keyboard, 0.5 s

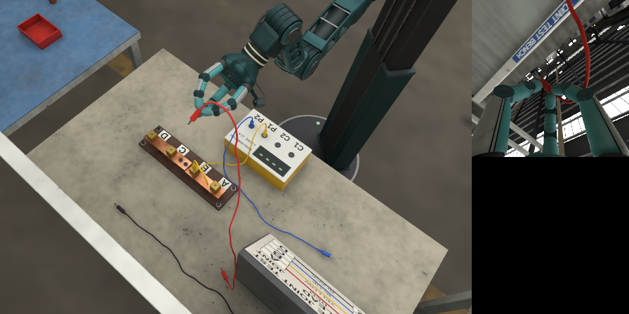R -44 643 450, -65 8 -76, 21 -94 -27, 14, tips 0 -25 152, 10 6 151, -8 5 149. Base. Camera 1228, 3 89 46, 100 -4 0

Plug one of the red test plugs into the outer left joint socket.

> a2 f92 w2 k4 e5 l9 x14
